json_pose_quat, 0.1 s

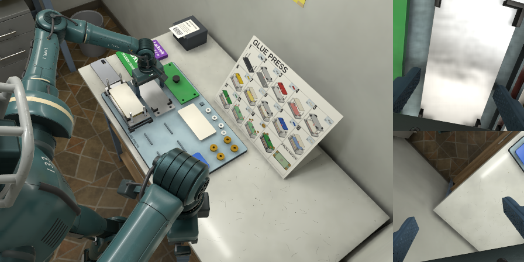R 404 -102 437, 0 0 -100, 0 100 0, 110. L 316 571 35, 0 0 -100, -87 -49 0, 95. Base. Camera 393 -297 1054, 7 54 -84, 100 -8 4
{"right": {"position": [0.404, -0.102, 0.437], "rotation": [0.000, 0.001, 1.000, 0.000], "gripper": 0.110}, "left": {"position": [0.316, 0.571, 0.035], "rotation": [0.001, 0.864, -0.503, 0.002], "gripper": 0.095}, "base": [0.000, 0.000, 0.000]}

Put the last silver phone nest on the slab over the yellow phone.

{"left": {"position": [0.316, 0.571, 0.032], "rotation": [0.000, 0.864, -0.503, 0.002]}}
